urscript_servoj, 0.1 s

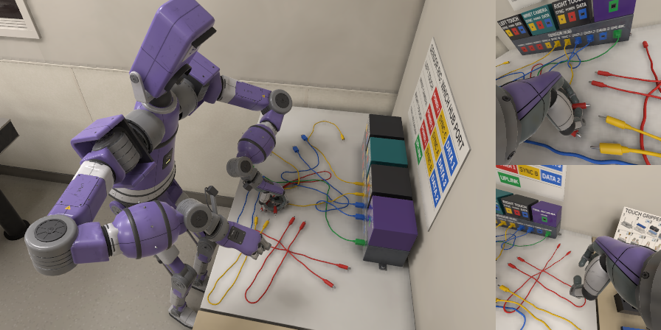R joints 137 74 -123 132 -119 44 -106, 448 -180 188, 1 34 -94, 100 6 4, 12, tips 17 28 107, 17 66 108, 7 43 74, -10 40 66. L joints 83 39 -107 128 14 -97 147, 399 99 -2, 22 -25 -94, -74 -68 0, 2, tips 18 -34 106, 19 -57 106, 6 -43 73, -10 -40 65. Torso joints 466. Base. Camera 715 -690 1041, -34 64 -69, 89 45 -3
servoj([2.3949, 1.2873, -2.1451, 2.3006, -2.0828, 0.7593, -1.8568]) # right
rq_move(224) # right
set_thumb([0.017, 0.028, 0.107]) # right
set_index([0.017, 0.066, 0.108]) # right
set_middle([0.007, 0.043, 0.074]) # right
set_ring([-0.010, 0.040, 0.066]) # right
servoj([1.4548, 0.6766, -1.8595, 2.2309, 0.2452, -1.6964, 2.5658]) # left
rq_move(251) # left
set_thumb([0.018, -0.034, 0.106]) # left
set_index([0.019, -0.057, 0.106]) # left
set_middle([0.006, -0.043, 0.073]) # left
set_ring([-0.010, -0.040, 0.065]) # left
set_torso([0.466])
set_base([0.000, 0.000, 0.0000])

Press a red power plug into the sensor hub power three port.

servoj([1.4769, 0.6892, -1.8310, 2.2700, 0.2790, -1.7247, 2.5480]) # left
rq_move(255) # left
set_thumb([0.021, -0.055, 0.093]) # left
set_index([0.023, -0.039, 0.093]) # left
set_middle([0.006, -0.043, 0.071]) # left
set_ring([-0.010, -0.040, 0.063]) # left
set_base([0.000, 0.000, 0.0002])
